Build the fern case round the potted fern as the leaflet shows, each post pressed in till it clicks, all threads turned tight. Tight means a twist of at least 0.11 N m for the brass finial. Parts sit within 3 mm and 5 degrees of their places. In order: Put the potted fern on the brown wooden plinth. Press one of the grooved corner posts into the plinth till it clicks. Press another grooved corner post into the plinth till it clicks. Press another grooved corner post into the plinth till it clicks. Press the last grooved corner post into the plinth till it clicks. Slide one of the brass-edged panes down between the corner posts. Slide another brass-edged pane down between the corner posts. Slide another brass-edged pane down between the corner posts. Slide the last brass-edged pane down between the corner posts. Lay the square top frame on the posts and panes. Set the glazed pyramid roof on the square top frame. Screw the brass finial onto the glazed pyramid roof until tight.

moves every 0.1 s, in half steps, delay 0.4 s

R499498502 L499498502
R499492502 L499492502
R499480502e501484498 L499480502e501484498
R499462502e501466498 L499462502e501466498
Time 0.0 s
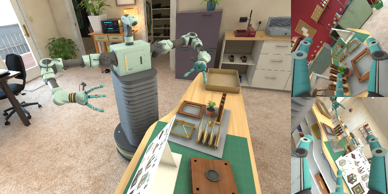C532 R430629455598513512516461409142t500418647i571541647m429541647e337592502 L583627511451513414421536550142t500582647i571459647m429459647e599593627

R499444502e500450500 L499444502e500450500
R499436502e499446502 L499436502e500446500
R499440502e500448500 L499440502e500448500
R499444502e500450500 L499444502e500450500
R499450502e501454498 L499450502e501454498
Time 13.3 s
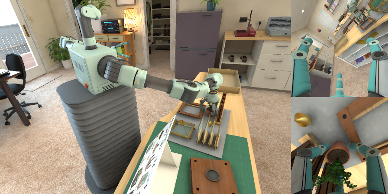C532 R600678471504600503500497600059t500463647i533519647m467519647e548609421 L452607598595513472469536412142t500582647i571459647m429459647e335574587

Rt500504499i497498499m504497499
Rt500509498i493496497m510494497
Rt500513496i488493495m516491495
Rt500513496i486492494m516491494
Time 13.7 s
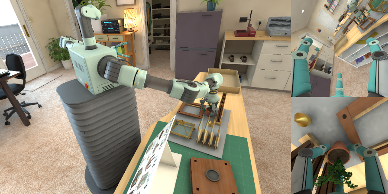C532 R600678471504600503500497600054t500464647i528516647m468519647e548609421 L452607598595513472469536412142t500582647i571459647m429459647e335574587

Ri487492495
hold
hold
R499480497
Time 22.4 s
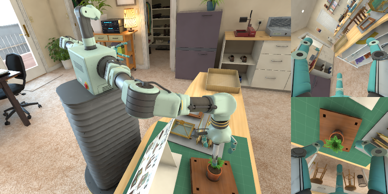C532 R567645362510599495547500588091t500446646i547527647m454527647e495569348 L452607597595513472469536412142t500582647i571459647m429459647e336574588

R556494628506498472500
R556492628511498483500
R558492629514498492500
R559492627515498499500
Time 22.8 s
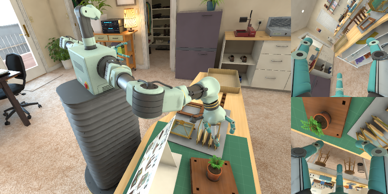C532 R576641382533593486547497588092t500446646i547527647m454527647e501572350 L452607598595513472469536412142t500582647i571459647m429459647e336574588

R560492625516498515500
R560492625517498530500
R560490623514500542500
R558490623510500547500e611522641
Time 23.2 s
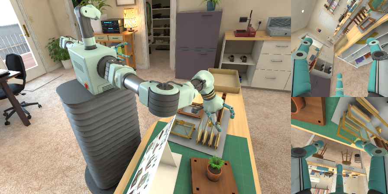C532 R586640403544589490545488588092t500446646i547527647m454527647e514577357 L452607597595513472469536412142t500582647i571459647m429459647e336574588

R555494619508500548500
R552496612504500546500
R543504595501500537500
R532510574501500526500
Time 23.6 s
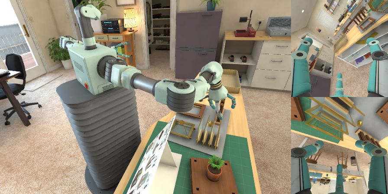C532 R596640424533594498547486587092t500446646i547527647m454527647e530583372 L452607597595513472469536412142t500582647i571459647m429459647e336574588

R518510543
R508504518500500506500
hold
hold
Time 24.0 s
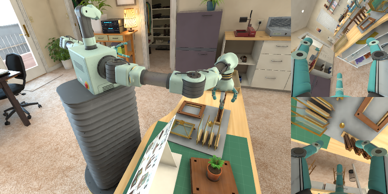C532 R604640443507600500549496587092t500446646i547527647m454527647e546584398 L452607598595513472469536412142t500582647i571459647m429459647e336574588

hold
R501502498t500501500i499500500m500499500
R501518498t500509500i492495500m508495500
R499540497t500512500i490494500m510494500
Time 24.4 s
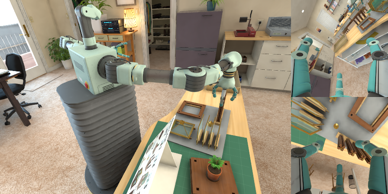C532 R606641448500600500549500587092t500446646i547527647m454527647e549585407 L452607598595513472469536412142t500582647i571459647m429459647e335573587

R499568497t500512500i490494500m510494500
R499588497t500512500i490494500m510494500
R498600499t500512500i490494500m511494500
R498604499t500512500i490494500m511494500
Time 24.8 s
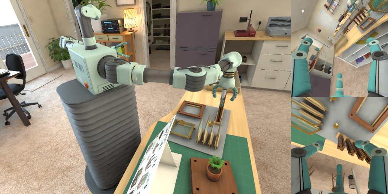C532 R607642448500600500549500587088t500448647i545526647m455526647e549585407 L452607598595513472469536412142t500582647i571459647m429459647e335574587

R498594499t500502499i497498499m503499499
R498580499501500498500t500505499i492496498m507496498
R499558497t500501500i499499500m501500500
R498540499t500505499i495497499m506496499
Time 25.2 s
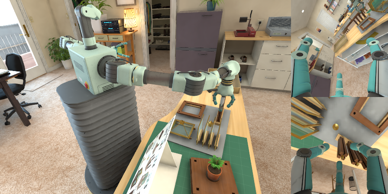C532 R607655448500600500549500587058t500464647i533519647m467519647e549591408 L452607598595513472469536412142t500582647i571459647m429459647e335574587

R499522497t500508498i492495497m509495497
Rt500501500i499500500m501499500
Rt500503500i496498499m504498499
Rt500496502i503502503m496502503
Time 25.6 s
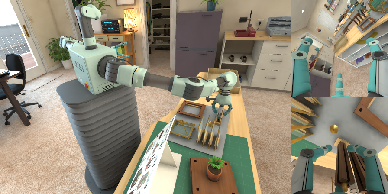C532 R607669448500600500549500587042t500471646i525515646m475515646e548599410 L452607598595513472469536412142t500582647i571459647m429459647e335573587

Ri502501502m497502502
hold
Rt500504500i496498500m504498500
Rt500505500
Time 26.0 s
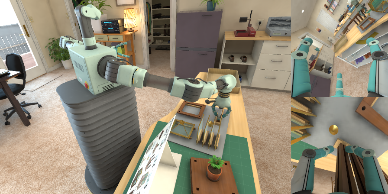C532 R607672448501600500549499587033t500475645i521512645m479512645e548600411 L452607598595513472469536412142t500582647i571459647m429459647e335573587

Rt500505500i496497500m505497500
Rt500505500i496497500m504497500
Rt500505500i496497500m504497500
Rt500505500i499500500m505497500
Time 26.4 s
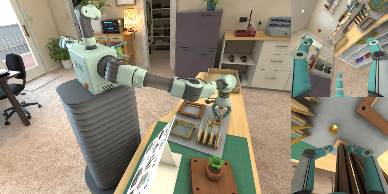C532 R607672448501600500549499587035t500474647i522513647m478513647e548600411 L452607598595513472469536412142t500582647i571459647m429459647e336574587

Rt500505500i500501500m505497500
Rt500505500m500500499
Rt500505500
Rt500505500m500501499
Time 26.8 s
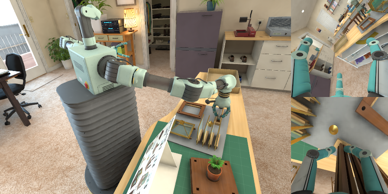C532 R607672448501600500549499587024t500481647i519510647m483510647e548600411 L452607598595513472469536412142t500582647i571459647m429459647e336574587

Rt500505500
Rt500505500
Rt500505500
Rt500502499i495497498m504498499
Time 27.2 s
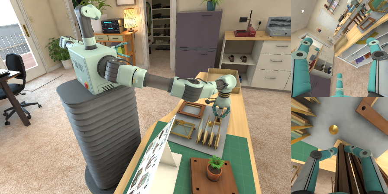C532 R607672448501600500549499587021t500487647i520511647m483509647e548600411 L452607598595513472469536412142t500582647i571459647m429459647e336574588

Rt500506496i489494495m509495496
Rt500509494i485491493m514492493
Rt500510494i485492493
hold
hold
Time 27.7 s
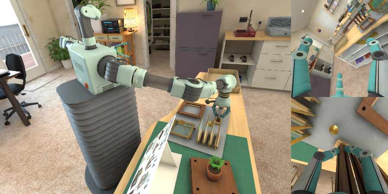C532 R607672448501600500549500587017t500491647i519511647m484509646e548600411 L452607598595513472469536412142t500582647i571459647m429459647e336574588

R499482497
R500462496
R500428483500498500500
R500402466500496500500
R503394437500492500500
R505402408500490500500
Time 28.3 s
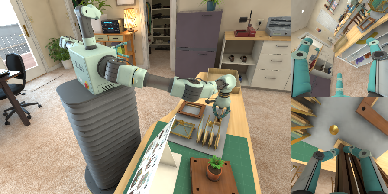C532 R607671448500600500549500587014t500492646i518509646m485508646e548600411 L452607598595513472469536412142t500582647i571459647m429459647e336574588

R504422382500490500500
R503442368500490500500
R497462360500490500500
R492478356500490500500
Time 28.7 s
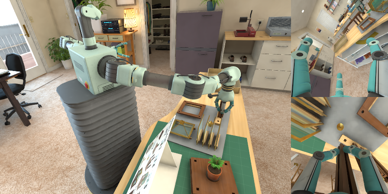C532 R607657442501600500547500589014t500492646i518509646m485508646e548593405 L452607598595513472469536412142t500582647i571459647m429459647e335573587

R487488354500490500500i486495494m513494493
R483496352500490500500
R478500355498490499500
R472502355498490499500
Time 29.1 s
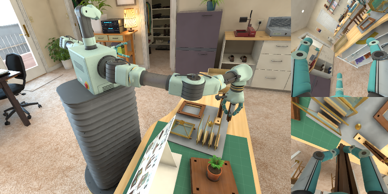C532 R608648421501600500541500591014t500492646i518509646m485508646e544587394 L452607597595513472469536412142t500582647i571459647m429459647e335574587

R466500357498490499500
R460500357500490500500
R455500359500490500500
R450502361500490500500
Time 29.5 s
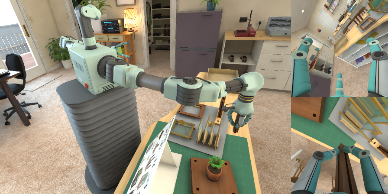C532 R606648397501600500536500593014t500492646i517509646m485508646e538585382 L452607597595513472469536412142t500582647i571459647m429459647e336574588

R445502364500490500500
R440502366498490499500
R434504368498490499500
R430510373500490500500
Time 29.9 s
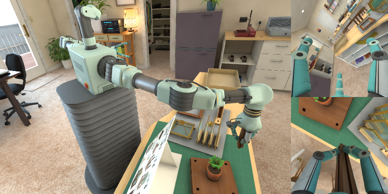C532 R600649373501600500530500595014t500492646i517509646m485508646e530583372 L452607597595513472469536412142t500582647i571459647m429459647e336574588

R433530383500490500500m514495493
R438552398500490500500
R454566425498492499500
R469566452
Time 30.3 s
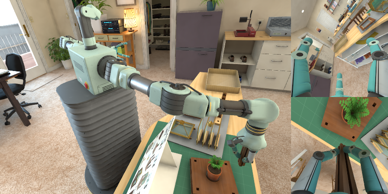C532 R590650351501600500525500597014t500492646i517509646m485508646e522581364 L452607597595513472469536412142t500582647i571459647m429459647e336574588

R483546477
R491524490500498500500
R495506496
hold
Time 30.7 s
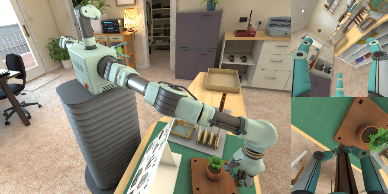C532 R581658336500600500520500598014t500492646i517509646m485508646e518580360 L452607597595513472469536412142t500582647i571459647m429459647e336574588

hold
hold
R497498501
R497504503
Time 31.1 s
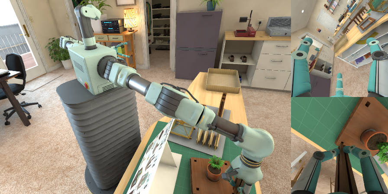C532 R580663333501600500519500598014t500492646i517509646m485508646e519582361 L452607597595513472469536412142t500582647i571459647m429459647e336574588

R494508504
R494510504
R495510502t500508496i486496494
R498510499
R498512499t500506497i488497495m512496494
R498512499t500504498i490497496m511497495
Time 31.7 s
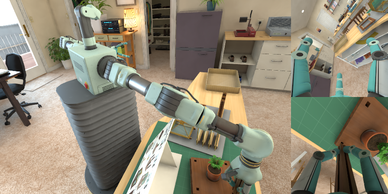C532 R580664334500600500519500598014t500492646i517509646m485508646e519582361 L452607597595513472469536412142t500582647i571459647m429459647e336574588

R498512499
R497512501
R497512501
R497512501
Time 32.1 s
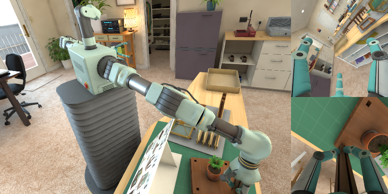C532 R579666334500600500519500598014t500492646i517510646m485508646e519583362 L452607597595513472469536412142t500582647i571459647m429459647e336574588

R498512499
R498512499
R499516502t500506497i489497495m512496494
R499520502t500507496i487496494m514496493
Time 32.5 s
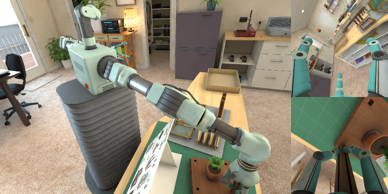C532 R579669334500600500519500598014t500491646i518510647m485508646e520584362 L452607597595513472469536412142t500582647i571459647m429459647e336574588

R499524502t500508496i486495494m515495493
R500528500t500509495i487493493m513494493
hold
R499528502
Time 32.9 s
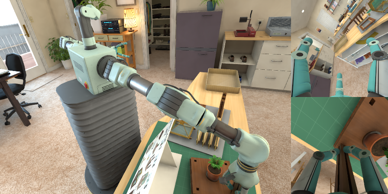C532 R579670334501600500519500598014t500492646i517510646m485508646e521585363 L452607598595513472469536412142t500582647i571459647m429459647e336574588

Ri487493494
hold
hold
R499520502t500506497i490495496m510495496
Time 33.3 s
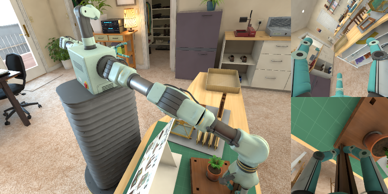C532 R579670334501600500519500598013t500492645i517509646m485508646e522586364 L451607598595513472469535412142t500582647i571459647m429459647e336574588

R499512502t500502499i497498499m503498499
R500506500t500499500i501500500m499500500
R500500500t500498500i502501500m498501500
R500496500t500497500i502502500m498502500
R497488501t500496500i503502500m497503500
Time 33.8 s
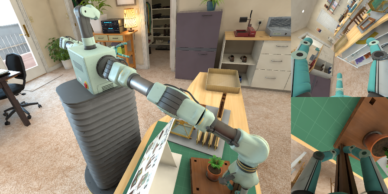C532 R579670334501600500519500598014t500492646i517509646m484508646e522586364 L451607598595513472469536412142t500582647i571459647m429459647e336574588

R497464501t500484500i509506500m491507500
R497436501500500500500t500484500m492505500
R498400499i505504500m496503500e466472472 Le501500503
R497374501t500495501i499500501m500501501
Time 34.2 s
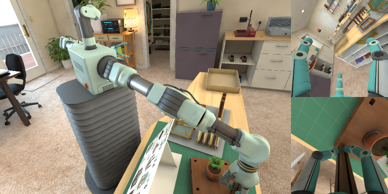C532 R579670334500600500519500598019t500489646i520510646m482509646e521585363 L452607597595513472469536412142t500582647i571459647m429459647e336574588

R500362511497502497500m501500501
R502364524494502493500i497499500
R508394548487504484500
R514430571482506474500
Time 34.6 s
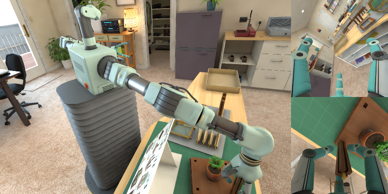C532 R579659334500600500518500598042t500473646i527515646m475514646e518581360 L452607597595513472469536412142t500582647i571459647m429459647e336574588

R518462593479506466500
R523482609479508460500e452494475
R524494618481508454500e466504483
R526500623484506451500e479514488
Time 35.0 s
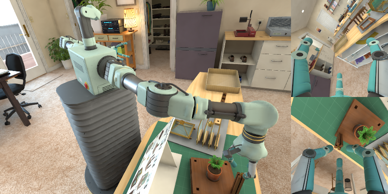C532 R581640339505600495520504598040t500472647i524514647m476514647e510575355 L452607597595513472469536412142t500582647i571459647m429459647e336574588

R527502628491506456500
R528500635500506461500
R530502640509506471500
R532502641515506482500
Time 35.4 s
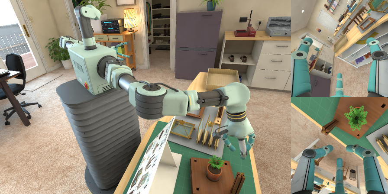C532 R585637355527595482526511596039t500472647i524514646m476514647e502573351 L452607597595513472469536412142t500582647i571459647m429459647e336574588

R536502642519506490500
R536502642520506493500
R536502642519506494500
R536500642521504495500
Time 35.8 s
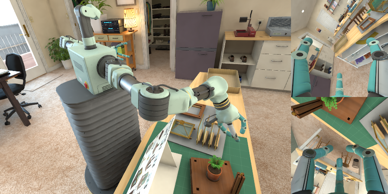C532 R591637377545587480531506595039t500472647i524514646m476514647e504575351 L452607597595513472469536412142t500582647i571459647m429459647e336573588

R536500642522504498500
R535500639520506503500
R535500633520506516500
R535500629517506528500
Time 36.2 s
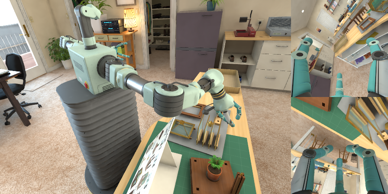C532 R597638401548587488534494594039t500472647i524514646m476514647e516578359 L452607597595513472469536412142t500582647i571459647m429459647e336573588

R535500622515506540500
R535498622512508547500
R535498618508508548500
R532502615504508546500
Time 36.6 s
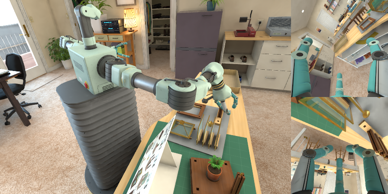C532 R603638424544590496538485591039t500472647i524514646m476514647e529582371 L452607597595513472469536412142t500582647i571459647m429459647e336573588

R527506604502506541500
R522514588500506534500
R516514564500504523500
R508510535
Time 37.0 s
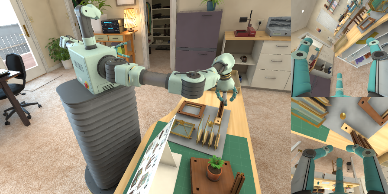C532 R609639444520598501545490589039t500472647i524514646m476514647e543584392 L452607598595513472469536412142t500582647i571459647m429459647e336573588

hold
hold
hold
hold
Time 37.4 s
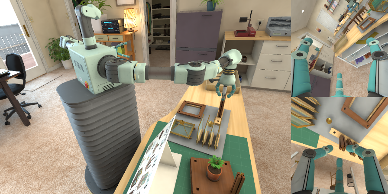C532 R612642458501600500548499587039t500472647i524514646m476514647e551583418 L452607598595513472469536412142t500582647i571459647m429459647e336573588

hold
hold
R499518497
R500540496498500499500
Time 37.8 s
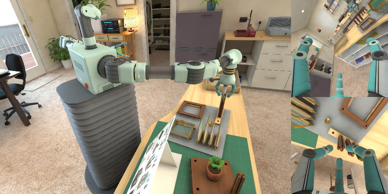C532 R612642459500600500549500587039t500472647i524514646m476514647e552583421 L452607597595513472469536412142t500582647i571459647m429459647e336573588

R500568496
R499588497
R499600497
R499602497
R497592497
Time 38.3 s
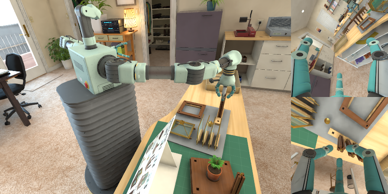C532 R612644459500600500549500587039t500472647i524514646m476514647e552585422 L452607598595513472469536412142t500582647i571459647m429459647e336573588

R497576497
R496556499
R498540499
R499522497
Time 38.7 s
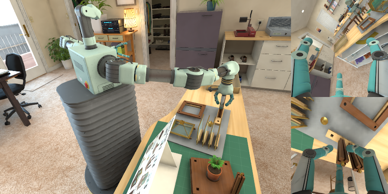C532 R612660459500600499549501587039t500472647i524514646m476514647e551593424 L452607598595513472469536412142t500582647i571459647m429459647e336573588

hold
hold
hold
hold
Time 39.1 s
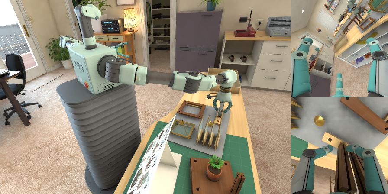C532 R612671458500600499549501587039t500472647i524514646m476514647e551599427 L452607598595513472469536412142t500582647i571459647m429459647e336573588

Rt500506500i496497500m505497500
hold
R496500499t500506500m505497500
Rt500506500i496498500m505497500
Rt500506500i496498500m505497500
